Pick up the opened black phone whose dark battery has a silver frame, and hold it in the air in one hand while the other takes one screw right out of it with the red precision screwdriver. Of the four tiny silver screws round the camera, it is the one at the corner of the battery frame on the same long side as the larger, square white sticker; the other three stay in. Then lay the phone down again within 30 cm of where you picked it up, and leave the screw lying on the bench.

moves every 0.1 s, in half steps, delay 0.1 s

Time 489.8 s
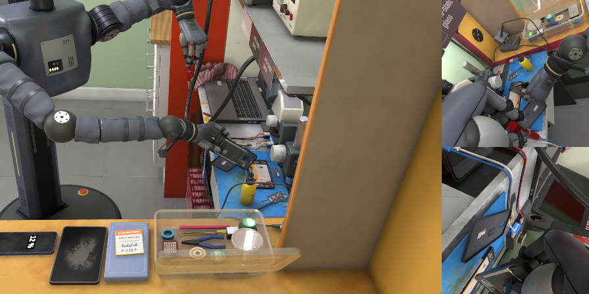C532 R527709574589542481516510598001t515536624i522553625m504553625r488549620l473549609e407675536 L491653617500600500440500580000t515459624i525445627m506451624r490457557l478459552e473623715

R500500494540520498500
R500500494540518498500
R498500491542518496500
R499500489540520496500
R498500491538518497500
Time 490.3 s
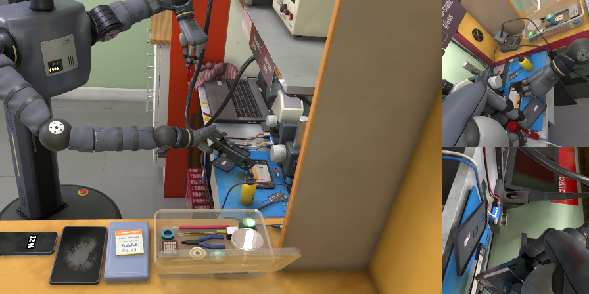C532 R527710572586548482533473590001t515537624i520554625m504552625r488548619l473549609e402684537 L491653617500600500440500580000t515459624i525445627m506451624r490457557l478459552e473623715

R500500494535516499500
R499500496525512498500
R499498498517508498500
R499498498
hold
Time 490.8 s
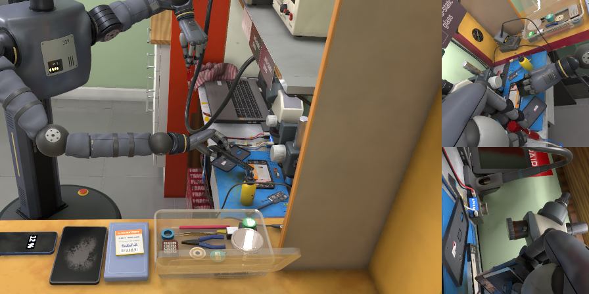C532 R526710571585551485544449574001t515537624i520554625m504552625r488548619l473549609e399689538 L491653617500600500440500580000t515459624i525445627m506451624r490457557l478459552e473623715

hold
hold
Re503492495
hold
Re504486491
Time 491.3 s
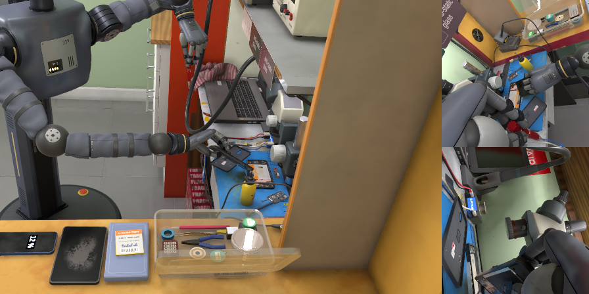C532 R526710570585551485544449574001t515537624i520554625m504552625r488548619l473549609e399689538 L491653617500600500440500580000t515459624i525445627m506451624r490457557l478459552e473623715

hold
hold
hold
hold
Re503494497
hold
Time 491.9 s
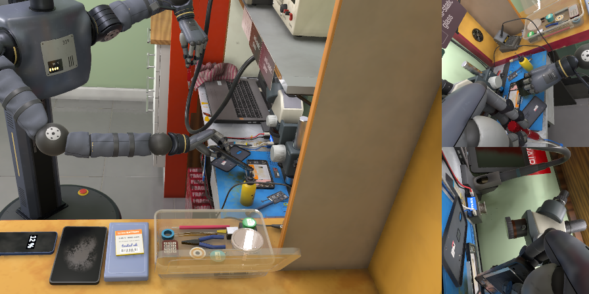C532 R526710570585551485544449574001t515537624i520554625m504552625r488548619l473549609e400687537 L491653617500600500440500580000t515459624i525445627m506451624r490457557l478459552e473623715

hold
hold
Rt500528487i499479490m500497499
hold
hold
hold
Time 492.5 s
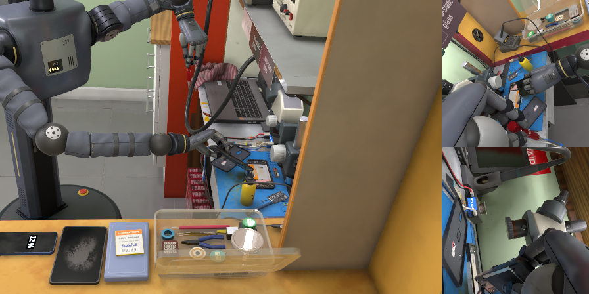C532 R526710570585551485544449574001t515537624i521554625m504552626r488548619l473549609e400687536 L491653617500600500440500580000t515459624i525445627m506451624r490457557l478459552e473623715

Re503494497
hold
Re503494497
Re503494497
Re503494497
Re500496498
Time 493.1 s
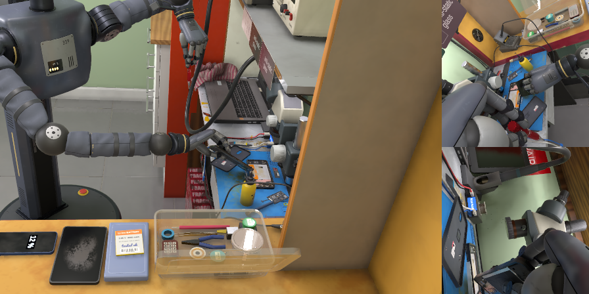C532 R526710570585551485544449574001t515536624i522553625m504552626r488549620l473549609e400686536 L491653617500600500440500580000t515459624i525445627m506451624r490457557l478459552e473623715

R498500500506504500500e498504501
R498502500513506497500e493520513
R498504500524510496500e485540525
R497506497532514496500e481552536
R495506495536516495500e478556546
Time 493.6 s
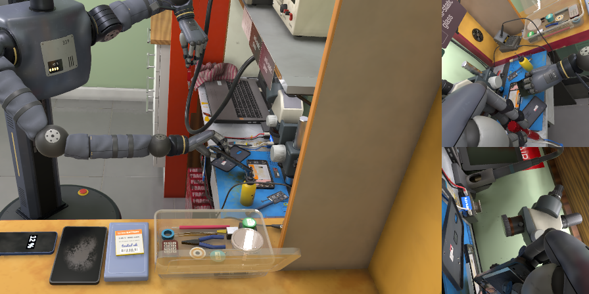C532 R526711570585552487546441566001t515537624i522553625m504552626r488549620l473549609e399691539 L491653617500600500440500580000t515459624i525445627m506451624r490457557l478459552e473623715

R496506493539518493500e478556554
R495508495541520494500
R495510495541520494500e482544564
R495508495537518493500
R496508493536518495500
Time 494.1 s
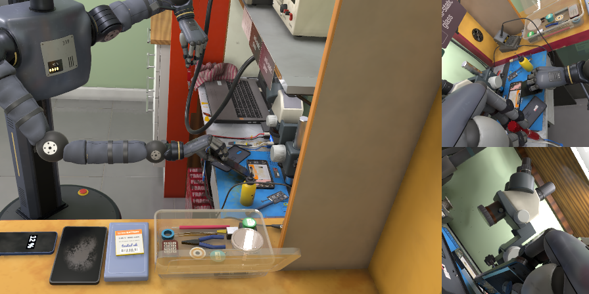C532 R525713569585552492551421533001t515536624i521553625m504552626r488549620l473549609e393704553 L491653617500600500440500580000t515459624i525445627m506451624r490457557l478459552e473623715

R495506497528512497500
R496500499517508496500
hold
hold
hold
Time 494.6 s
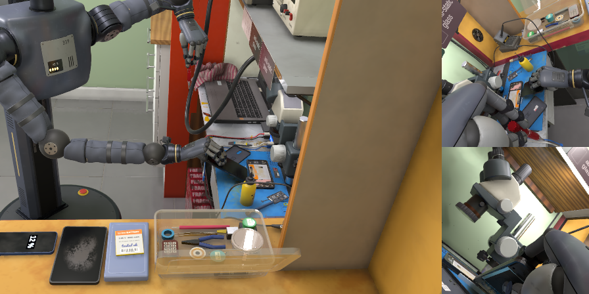C532 R524715568586550495551414509001t515536624i521553625m504552626r488549620l473549609e391709563 L491653617500600500440500580000t515459624i525445627m506451624r490457557l478459552e473623715

hold
R500498500494498500500
R501496502487494501500
R501492502479490503500
R503490505470486505500
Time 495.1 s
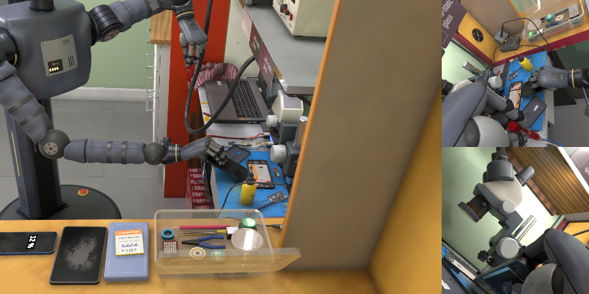C532 R525714568586551494551415514001t515536624i521553625m504552626r488549620l473549609e392708561 L491653617500600500440500580000t515459624i525445627m506451624r490457557l478459552e473623715

R503486505460482504500
R502484507453480505500
R502484507449478506500
R504486509447476505500
R502486509445476505500
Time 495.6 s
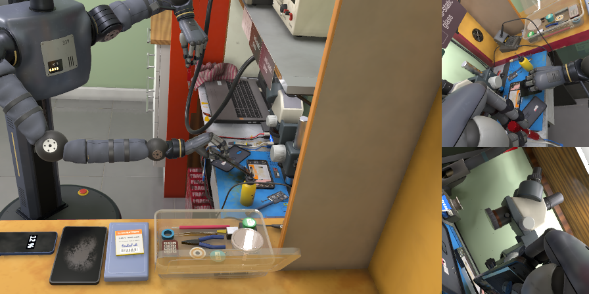C532 R526711570585551488549431553001t515536624i522553625m504552626r488549620l473549609e396698545 L491653617500600500440500580000t515459624i525445627m506451624r490457557l478459552e473623715

R498488510443476504500
R495490511441474504500
R493492511442474502500
R493494511440474501500
R491494512438474501500
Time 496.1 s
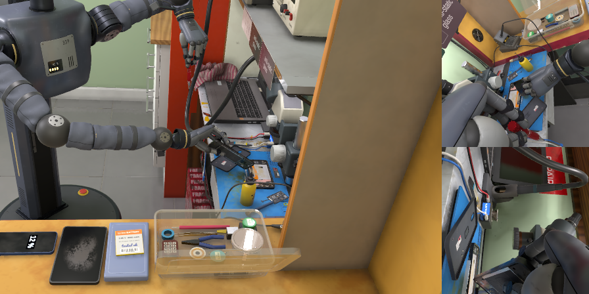C532 R525708572587545481534471590001t515537624i522553625m504552626r488549620l473549609e404674531 L491653617500600500440500580000t515459624i525445627m506451624r490457557l478459552e473623715

R483492510438472499500
R476494506439472497500
R466494506440474493500
R458494504441474489500e495446486
R448494501441472487500e485458476
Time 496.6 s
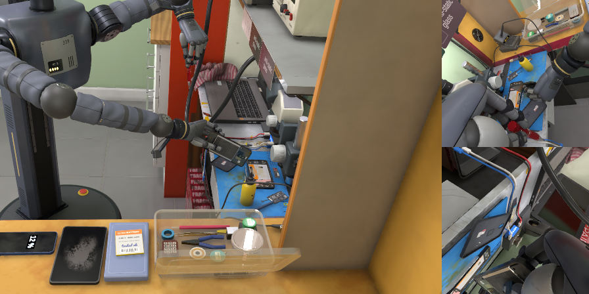C532 R520706575593531481510527596001t515537624i522554625m504552626r488549620l473549609e409650529 L491653617500600500440500580000t515459624i525445627m506451624r490457557l478459552e473623715

R440494500441472487500e477466469
R436494499442472485500e476464471
R435494496444472484500e476464473
R432490493449472483500e467466467
R424490489453472482500 L498498500500502500500
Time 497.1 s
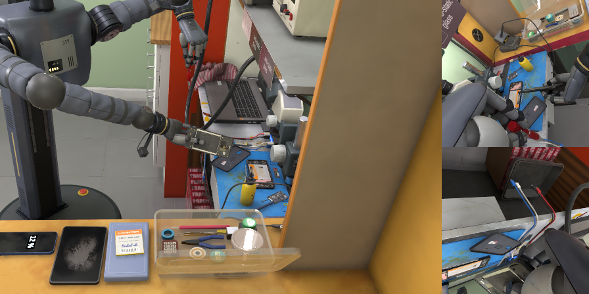C532 R505704575599511495495573568001t515537624i522554625m504552626r488549620l473549609e403640522 L491653617500600500440500580000t515459624i525445627m506451624r490457557l478459552e473623715

R417490485459470482500 L495498495500510500500
R412488482466470479500 L488498489500522500500
R406488479470470478500 L479500478501540502500
R403488476474468479500 L472500470501558502500
R401488475476468480500 L466500463499572504500e515486475
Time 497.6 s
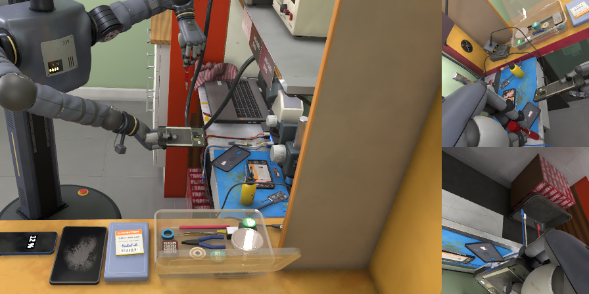C532 R482701572598495521497593535001t515537624i522554625m504552626r488549620l473549609e388637509 L488653614499600500455499589000t515459624i525445627m506451624r490457557l478459552e474623714

R401488475477468478500 L461500459497582503500t500492497i497509497
R401486475477468478500 L457500456498588501500t500491497i497510497m500501499
R401488475476468480500 L458500454498590501500t501490496r500500499l500500499
R405488476476468480500 L458502454496590501500e533484426
R409488477478470480500 L458504454494588500500e531486417
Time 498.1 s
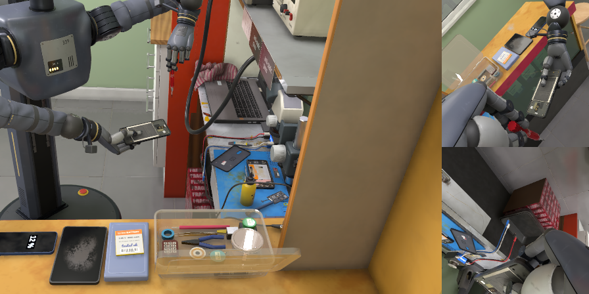C532 R454697566585486551508599514001t515537624i522554625m504552626r488549620l473549609e359638496 L478653603497600501528500596000t515459624i525445627m506451624r490457557l478459552e481620702

R420488480480474483500 L458502454494588499500e531492407
R436490484483478485500 L456504454494588499500e530498398
R455492489490484489500 L454506453495588497500e521494390
R471496493493490494500 L452508451495588495500e513494382
R484498496497496497500 L451508449496588493500e502492375
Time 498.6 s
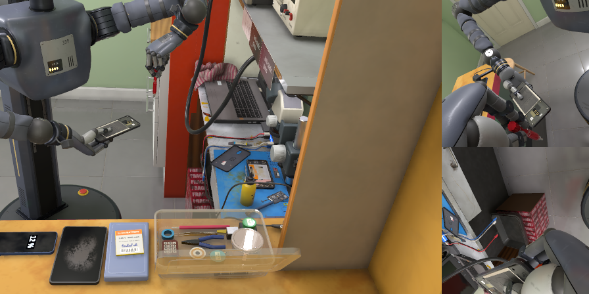C532 R434694563568485571522598500001t515537624i522554625m504552626r488549620l473549609e334641494 L466654591498600498590502544000t515459624i525445627m506451624r490457556l478459551e488617676

L450508451498588491500e493494372
L449510450498588491500e482498374
L448512452498588493500e472500380
L455514458496586493500t500493498i497509497m500500501e466500388
L463514466496584493500t500492498e464502404
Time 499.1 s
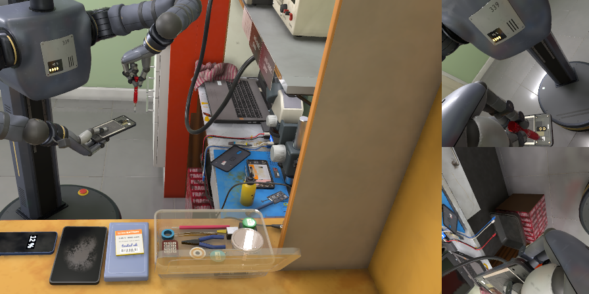C532 R432694562567485573523597499001t515537624i522554625m504552626r488549620l473549609e331641495 L453657577502600495593496463000t515459624i525445627m506451623r490457556l478459551e485616642

L478514482498578493500t500493498e470504431
L491512496498566493500r500500501l501500501e480504458
Rm501496498r502494497 L500510500497546495500t501493498e487500476
L500506502499530498500e490492489
L500502502500516498500
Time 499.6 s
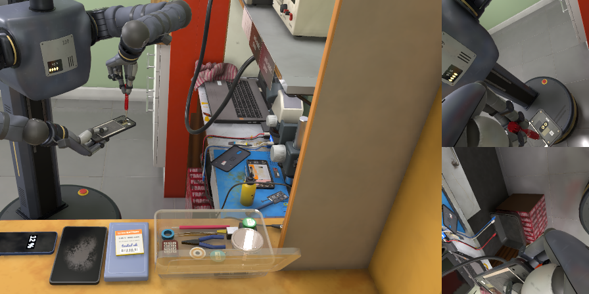C532 R432694562567485573523597499001t515537624i522554625m504552626r488549620l473549609e331641495 L447660572503599490551490415000t515460624i525445627m506451624r490457557l478459552e478617626

Ri498478489r500496498
L500500500
hold
hold
hold
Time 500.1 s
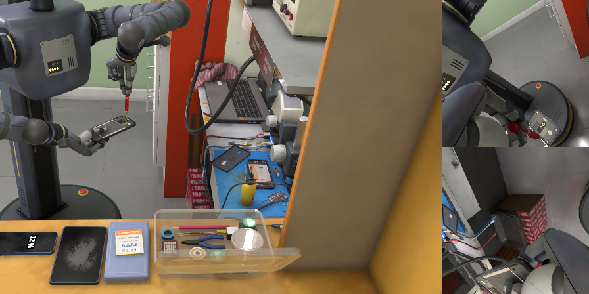C532 R432694562567485573523597499001t515537624i520554625m504553626r488549620l473549609e331641495 L447660572503599490545490411000t515460624i525445627m506451624r490457557l479459552e477616625

Ri499479490r501495497 L500500500498498500500
hold
L500500502498498501500
L500502502498498501500
L502506500498498501500
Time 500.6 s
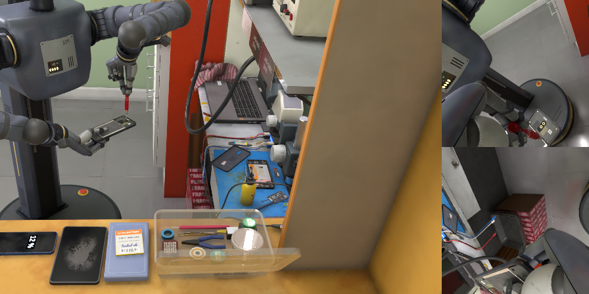C532 R432694562567485573523597499001t515537624i522553625m504553626r489550620l473549609e331641495 L447661572503599489546489412000t515460624i525445627m506451624r490457557l479459552e478616626

Ri497479489m500495497r500496498 L500510500498498501500
L500512500498498500500
L500510500498498500500
Rt501528487i497479489m500495498r501494497 L500508502
L500506502
